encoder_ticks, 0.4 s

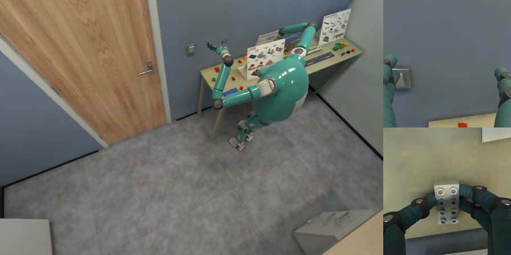R joints 92 98 -121 80 118 -51 -77, 365 -623 824, 0 0 -100, 45 89 0, 26, tips 0 -21 144, 12 21 146, -12 21 146. L joints 45 62 6 133 -127 58 -55, 521 204 1243, 88 -48 -7, -48 -88 6, 126, tips 0 75 145, 12 -74 147, -12 -74 147. Torso joints 463. Base. Camera -197 1189 2096, 32 -35 -88, -68 -73 4
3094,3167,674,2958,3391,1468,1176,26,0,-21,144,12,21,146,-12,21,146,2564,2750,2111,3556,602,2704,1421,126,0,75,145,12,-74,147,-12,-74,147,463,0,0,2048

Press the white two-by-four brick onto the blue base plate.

3104,3177,679,2964,3382,1454,1180,11,0,0,136,12,5,140,-12,5,140,2563,2750,2111,3556,602,2704,1421,126,0,75,145,12,-74,147,-12,-74,147,463,0,0,2048
